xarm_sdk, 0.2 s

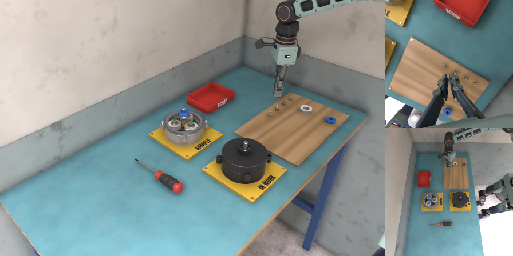R 592 -226 968, 0 0 -100, 71 -70 0, 7. Base. Camera 83 720 1583, 56 -57 -60, -72 -70 -1
arm.set_servo_cartesian([591.7, -225.6, 968.0, -179.8, 0.0, 45.4])
arm.set_gripper_position(45)
base.move(0.0, 0.0, 0.0)

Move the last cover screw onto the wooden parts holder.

arm.set_servo_cartesian([597.7, -276.6, 955.0, -180.2, 0.0, 45.4])
arm.set_gripper_position(0)
